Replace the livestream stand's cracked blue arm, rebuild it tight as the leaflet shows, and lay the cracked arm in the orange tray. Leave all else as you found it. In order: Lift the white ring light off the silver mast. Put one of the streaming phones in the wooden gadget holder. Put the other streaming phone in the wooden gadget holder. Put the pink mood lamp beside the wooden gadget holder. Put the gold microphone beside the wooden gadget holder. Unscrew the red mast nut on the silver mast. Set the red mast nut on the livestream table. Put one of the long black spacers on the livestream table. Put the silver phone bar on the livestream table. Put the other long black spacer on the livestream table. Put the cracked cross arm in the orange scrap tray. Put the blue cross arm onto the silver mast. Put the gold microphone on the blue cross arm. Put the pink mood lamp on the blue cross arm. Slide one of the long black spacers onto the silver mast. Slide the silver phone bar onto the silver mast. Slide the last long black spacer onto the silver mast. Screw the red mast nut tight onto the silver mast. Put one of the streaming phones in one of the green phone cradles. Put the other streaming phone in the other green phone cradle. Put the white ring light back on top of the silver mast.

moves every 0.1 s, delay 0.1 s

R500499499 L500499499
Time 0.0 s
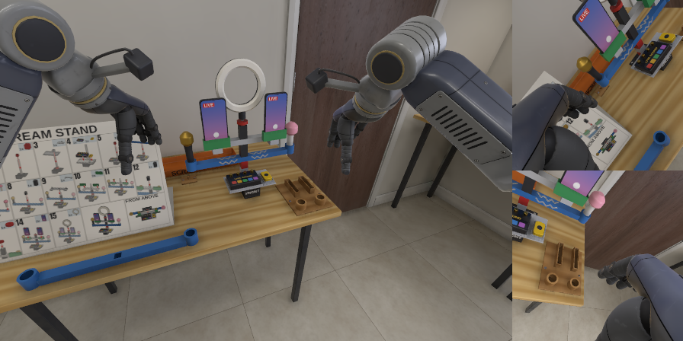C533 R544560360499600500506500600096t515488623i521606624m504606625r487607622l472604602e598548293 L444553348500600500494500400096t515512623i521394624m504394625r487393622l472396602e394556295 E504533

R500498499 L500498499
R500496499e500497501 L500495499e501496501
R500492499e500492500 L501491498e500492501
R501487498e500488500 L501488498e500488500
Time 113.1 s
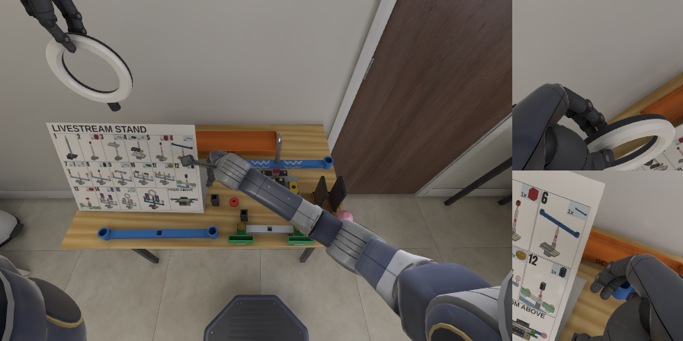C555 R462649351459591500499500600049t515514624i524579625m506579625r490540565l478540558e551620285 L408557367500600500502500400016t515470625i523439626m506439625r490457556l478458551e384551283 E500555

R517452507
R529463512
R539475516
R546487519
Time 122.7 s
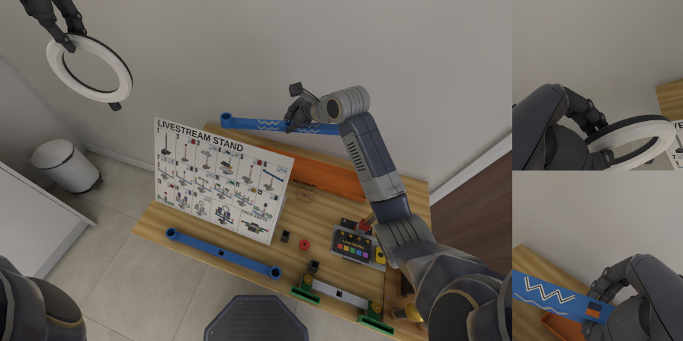C555 R525626378457590506511499599020t515529624i524564625m507564625r490543556l478542551e574615286 L408557367500600500502500400016t515470625i524440626m506439625r490457556l478458551e383551282 E500555

R519544502501505500500
R518544502501506500500e498510483
R519544503501506500500
R519544503501505500500
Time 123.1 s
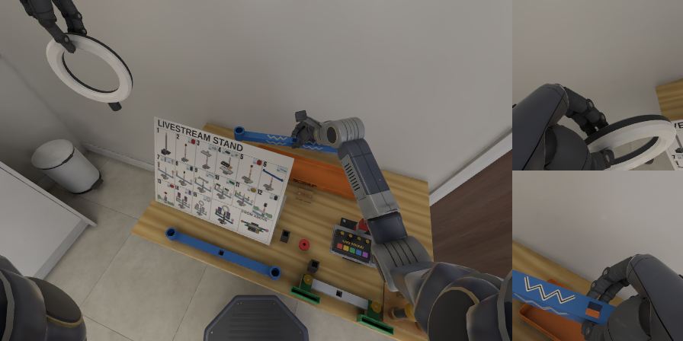C555 R533646380458590510520498598020t515529624i524564625m507564625r490543556l478542551e573622277 L408556367500600500502500400016t515470625i524440626m506439625r490457556l478458551e383551283 E500555

R519544502501505500500t504529489
R519544502500505500500
R519544502500506500500
R518543502501506499500
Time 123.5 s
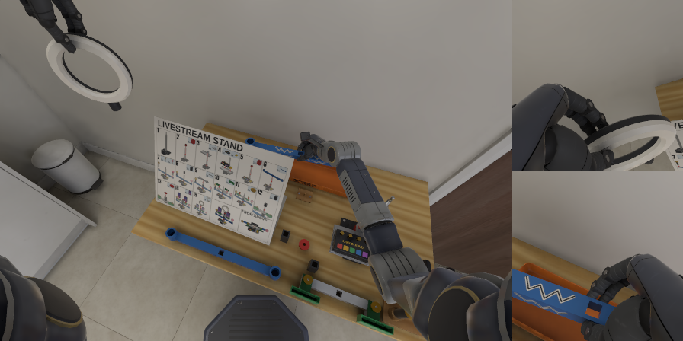C555 R541666381459590513527498596020t515529624i524564625m507564625r490543556l478542551e571625272 L408557367500600500502500400016t515470625i524440626m506439625r490457556l478458551e383551283 E500555

R516539502501505499500
R514533502501504500500
R511523501501503500500
R507514500
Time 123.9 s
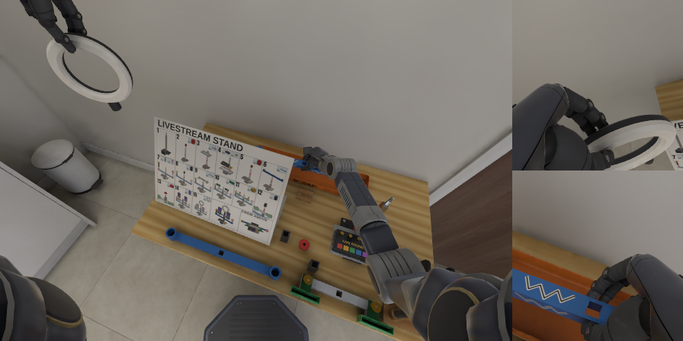C555 R547683383460590517533497594020t515529624i524564625m507564625r490543556l478542551e570625272 L408557367500600500502500400016t515470625i524440626m506439625r490457556l478458551e383551282 E500555

R504506499
R502501499500501500500
hold
hold
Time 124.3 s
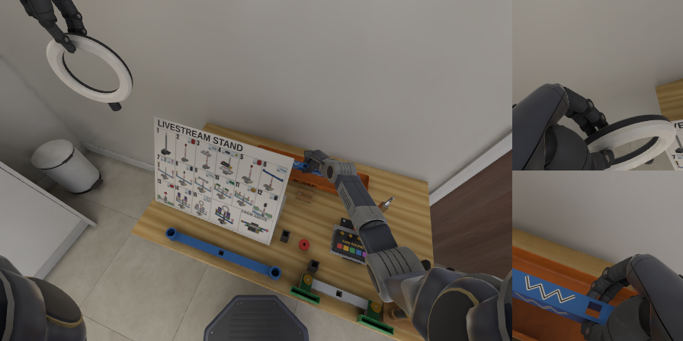C555 R549686383461590517535497594020t515529624i524564625m507564625r490543556l478542551e570625273 L408557367500600500502500400016t515470625i524440626m506439625r490457556l478458551e383551282 E500555

hold
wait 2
R499498500
hold
hold
